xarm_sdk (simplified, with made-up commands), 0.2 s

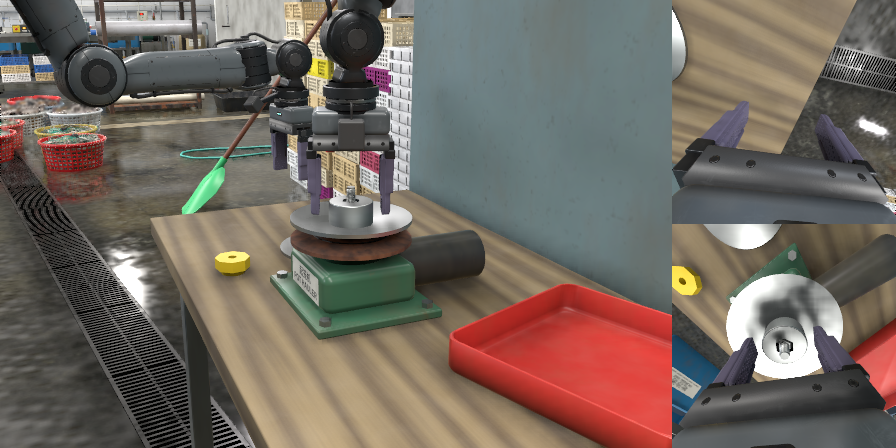R 392 -197 135, -1 0 -100, 85 -52 0, 79. L 539 240 80, 0 0 -100, 0 100 0, 94. Camera -78 -931 380, 50 81 -30, 85 -52 0
right.set_servo_cartesian([392.3, -197.3, 135.4, -179.7, 0.2, 58.5])
right.set_gripper_position(718)
left.set_servo_cartesian([539.5, 240.1, 80.5, 180.0, 0.0, 180.0])
left.set_gripper_position(850)

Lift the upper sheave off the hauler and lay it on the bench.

right.set_servo_cartesian([392.7, -197.8, 135.5, -179.8, 0.2, 58.5])
right.set_gripper_position(356)
left.set_servo_cartesian([539.6, 240.0, 80.5, 180.0, 0.0, 180.0])
